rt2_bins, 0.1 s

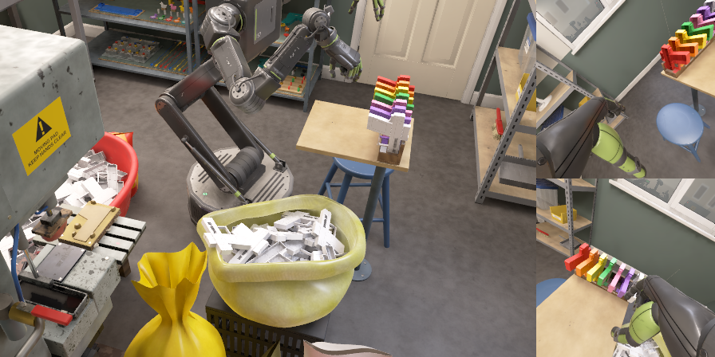R 485 -168 252, -6 22 -97, 98 22 -1, 36, tips 15 12 124, 15 82 125, 6 43 74, -10 40 66, -22 39 60. L 366 340 261, 0 0 -100, -100 0 0, 96, tips 15 12 123, 21 -106 124, 4 -106 125, -13 -107 122, -28 -104 102. Base. Camera 899 -1493 975, -34 68 -65, 88 48 4

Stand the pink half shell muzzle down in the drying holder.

1 128 128 128 128 128 128 160 128 128 128 128 128 128 128 128 128 128 128 128 128 128 128 128 128 128 128 128 128 0 128 128 128 128 128 128 128 128 128 128 128 128 128 128 128 128 128 128
